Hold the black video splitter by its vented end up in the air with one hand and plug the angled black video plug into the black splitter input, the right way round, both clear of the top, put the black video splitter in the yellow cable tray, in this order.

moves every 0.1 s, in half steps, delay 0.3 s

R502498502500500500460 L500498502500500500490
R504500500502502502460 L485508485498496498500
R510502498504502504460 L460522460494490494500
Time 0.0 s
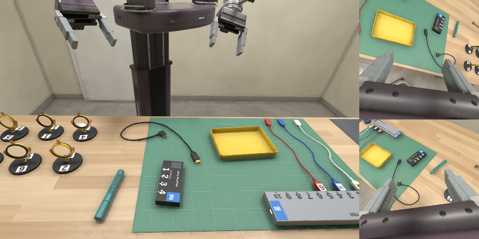C536 R449540381553561441432490427094e431438428 L543549416485572432405472491094e544446485

R516502493506502504481 L443526439494486492500
R518502491506504504500 L439522427496486494500
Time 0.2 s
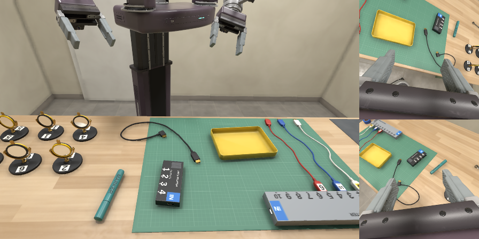C536 R449540381553561441432490428071e431438428 L543550415486572432405472490084e544446485

R518502491506504504500 L440514419500490498500
R518502493506504504500 L444506412504496502500
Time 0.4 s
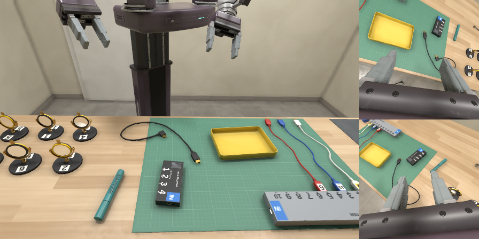C536 R450540380552563442431490428036e433437428 L538553410490571430404474487084e541449483

R520502493506504504500 L446496410506500504500
R520502493508504504500 L450488408508504504500
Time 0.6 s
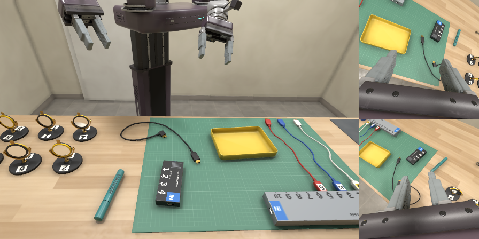C536 R452541379550565443430491429036e435436427 L531555401495570429405476482084e535454479

R518502495506504504500 L454484418508504502500
R516500495504504504500e510498500 L463484432508504500500e482510451
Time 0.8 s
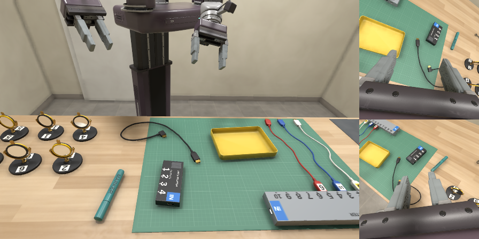C536 R454541378548567444429492430036e437436427 L525556391495572431405475481084e531457474

R514500495504502502500 L465484442506506500500
R516500495504502502500 L465482438504506498500
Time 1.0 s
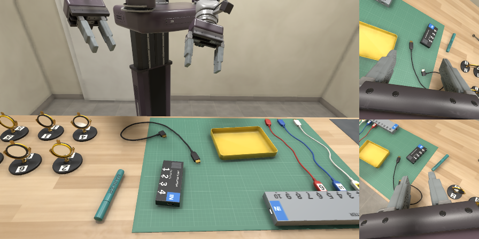C536 R456542377546570445429493430036e440435426 L520554381494574433405475481084e529460469

R522502495504504500500 L458478424504508496500
R526500497502504498500 L456474414502512492500
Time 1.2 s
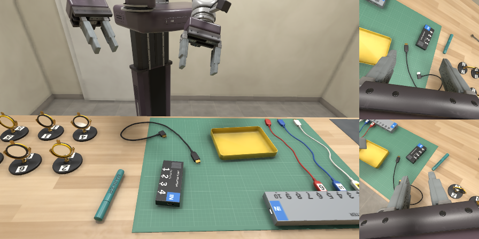C536 R457542376545571446428493431036e442435426 L516553374493576436405475482084e527462464

R526498499502504496500 L458474410495516486500
R524494503500504494500 L464476418487518483500
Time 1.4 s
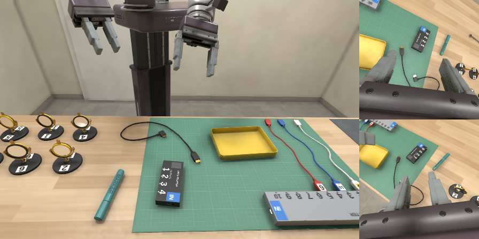C536 R459542375544572447427494432036e443434425 L512551367492578437404477484084e525464460

R522492509498504494500 L475482437479518481500
R519490511498504494500 L486488459473520479500
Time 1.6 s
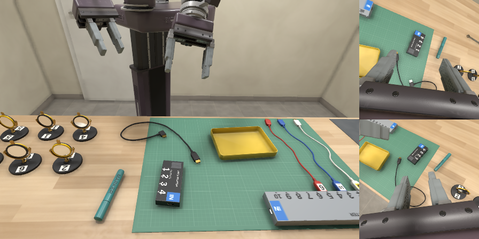C536 R462543375544572447426495433036e445434424 L508549358491579439403480488084e523469455

R517490513498502494500 L495492476471520479500
R515492511498502496500 L497494488475516485500
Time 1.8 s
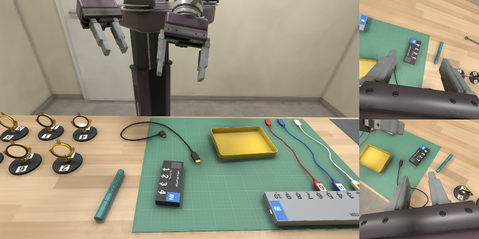C536 R464542375544571446425497434036e447434424 L504547349493576436401487496084e520476451

L498496496486508493500
R502496504500500498500 L498498500
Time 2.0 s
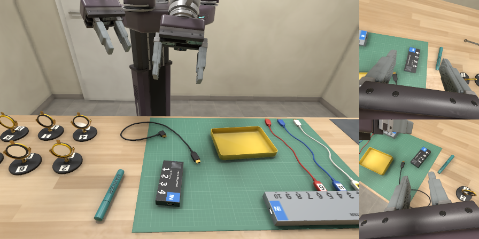C536 R466541375545570445424498435036e448434425 L503546345493570429400495504084e519480450

hold
hold
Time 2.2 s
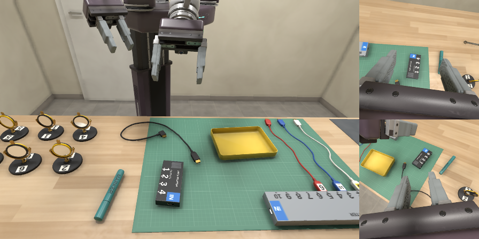C536 R467541376545569444423498436036e448434426 L503546344493565424400500509084e519481450

hold
hold
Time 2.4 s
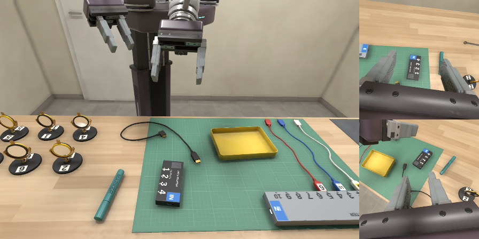C536 R467541376546569444423499436036e448433426 L502546344493564424400500509084e519482451

R502498506 L502494506
R502496506 L502494506
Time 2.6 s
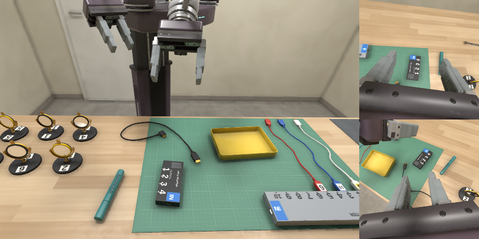C536 R467541376546569444423499436036e448433426 L502546344493564424400500509084e519482451

hold
R500498504
hold
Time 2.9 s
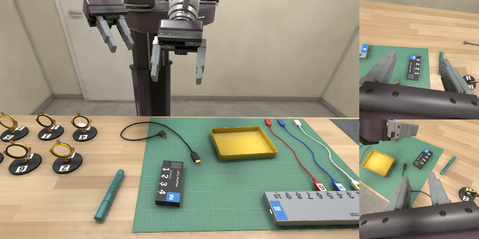C536 R467541377546569444423499436036e448433426 L502546344493564424400500509084e519481451

L500498504
R500500504 L500500504
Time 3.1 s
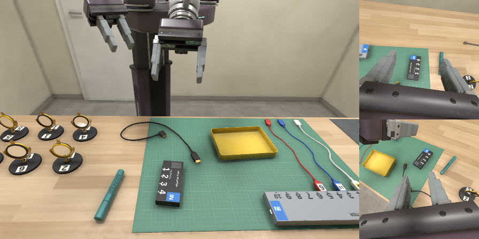C536 R468540377546569444423499436036e448433426 L503546344493564424400500509084e519481451

R500508504e500510498 L500508504e500510498
R500520502e500522500 L500520504e500522498
R500530502e500532500 L500530504e500532500
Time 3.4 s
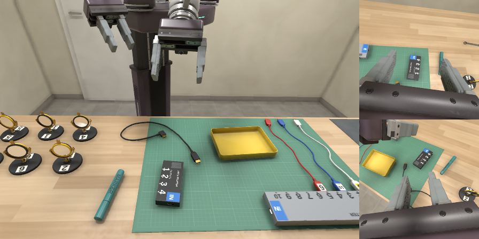C536 R467540377546569444423499436036e448433426 L503546344493564424400500509084e519481451

R500536502e498540498 L500536504e500540500
R500546502e496546492 L500546504e500548498
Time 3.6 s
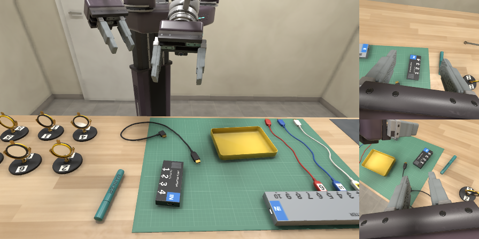C536 R467542377546569444423499436036e448434426 L503547344493564424400500509084e519482451

R500552504e496552490 L500552504e500554498
R502548504e498550494 L500548502e500552498
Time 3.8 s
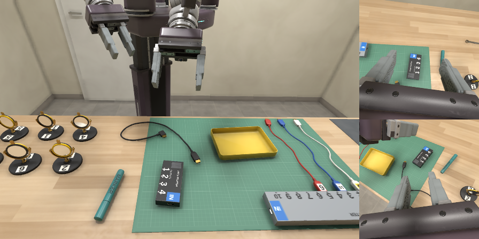C536 R467546377546569444423499436036e448438426 L503551344493564424400500509084e519485451

R500542502e500544500 L500540502e500546500
R500540504e500544502 L502538504e500544500
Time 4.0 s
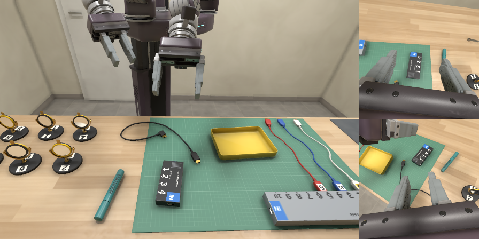C536 R467552377546569444423499436036e448443425 L503557344493564424400500509084e519490451

R500544504e498546498 L502544504e500548500
R500540504e500544500 L500540504e500546498
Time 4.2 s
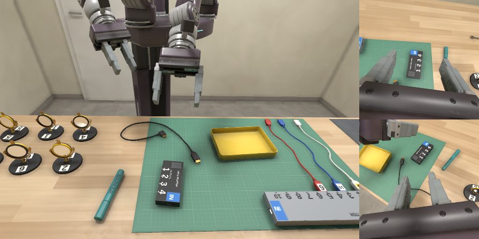C536 R468557377546569444423499436036e448448424 L502562344493564424400500509084e519496451

R500540502e500542500 L498540502e500544500
R500540502e500544498 L500540502e500544498
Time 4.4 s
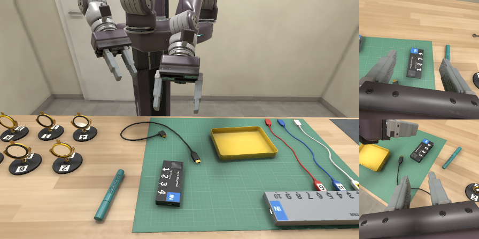C536 R467562377546569444423499436036e448453425 L503567344493564424400500509084e519500451

R500542502e498544496 L500544504e500546498
R500540504e500542500 L500538504e500542500
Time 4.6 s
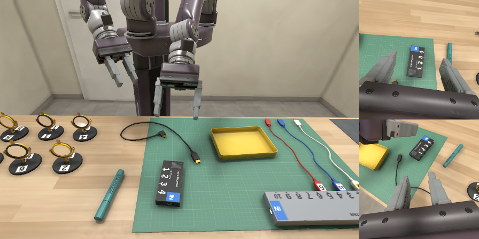C536 R467566377546569444423499436036e448458425 L503571344493564424400500509084e519505451

R500540504e500542500 L500538504e500542500
R502540504e500542500 L500538504e500544500
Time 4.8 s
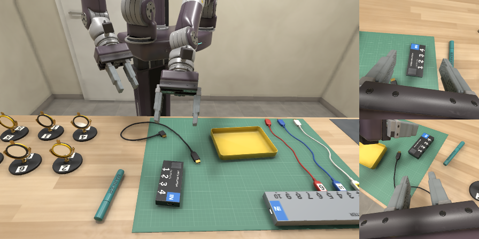C536 R467571377546569444423499436036e448462425 L503576344493564424400500509084e519510451

R502542502e500544498 L500542502e500546500
R500542502e500544498 L500542502e500546498
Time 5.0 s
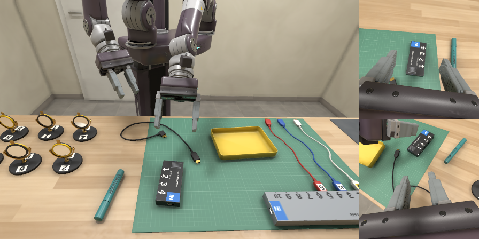C536 R467575377546569444423499436036e448467425 L503581344493564424400500509084e519514451

R500540502e498542500 L500540504e500544500
R500538504e500542500 L500538504e500544500
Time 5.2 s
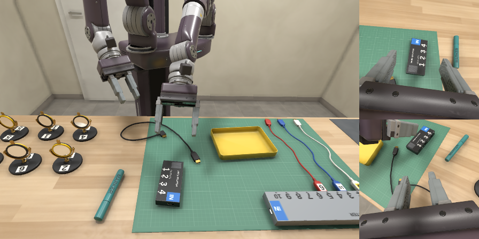C536 R468580377546569444423499436036e448471425 L503585344493564424400500509084e519519451

R500538504e500542500 L500538502e500542500
R500536502e500540502 L500536502e500542498
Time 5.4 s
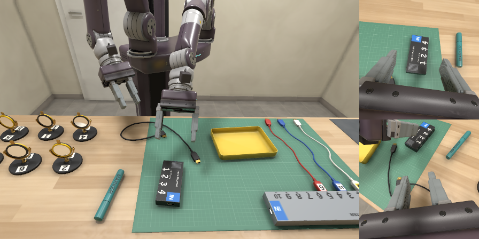C536 R468585377546569444423499436036e448476425 L503590344493564424400500509084e519524451

R500530502e502536506 L500530502e500536500
R500520502e502526508 L500520504e500526500
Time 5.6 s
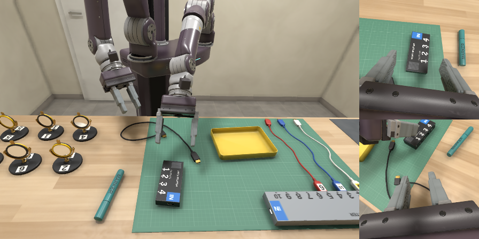C536 R468589377546569444423499436036e448481425 L503595344493564424400500509084e519528451

R500510504 L500510504e500516502
hold
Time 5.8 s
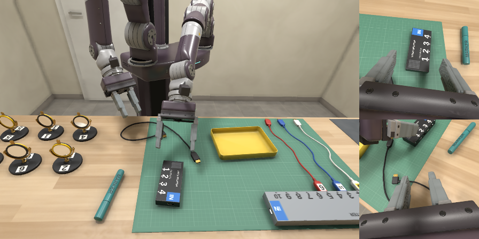C536 R468593377546569444423499436036e448485425 L503599344493564424400500509084e519533451

hold
hold
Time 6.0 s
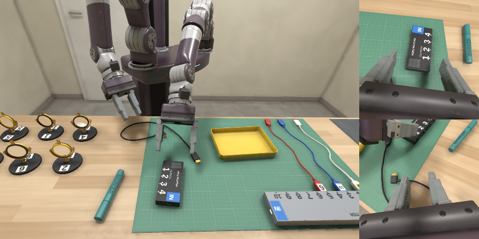C536 R468595377546569444423499436036e448488426 L503600344493564424400500509084e519535451

hold
L500502500
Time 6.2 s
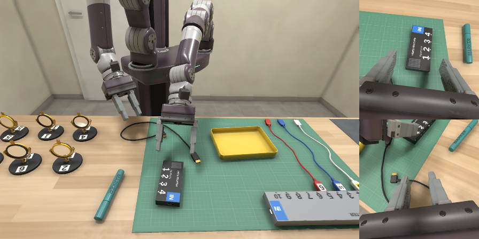C536 R468595377546569444423499436036e449488427 L503600344493564424400500509084e519536451

L497526484
L493550470498498500500
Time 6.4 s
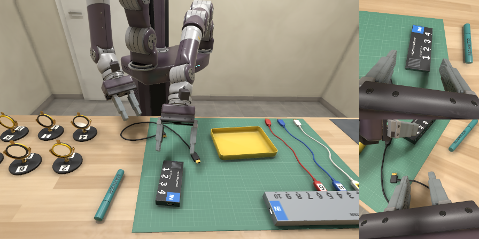C536 R467595377546569444423499436036e449488427 L502601344493564424400500509084e519536451

L493558476
L498548490
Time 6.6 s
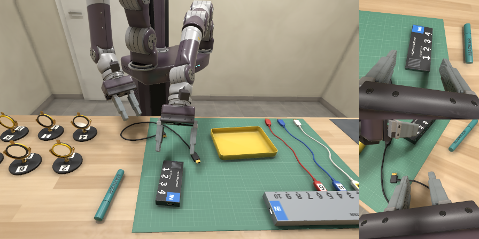C536 R467595377546569444423499436036e449488426 L502601343493564424400500509084e519536451

L500526500
hold
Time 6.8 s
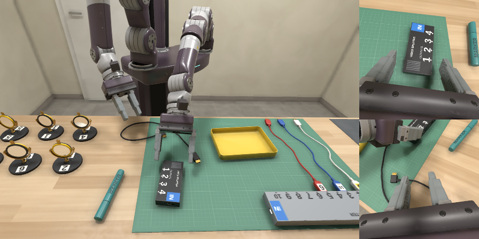C536 R467595377546569444423499436036e449488427 L501608340494564424400500509084e518543448

hold
hold
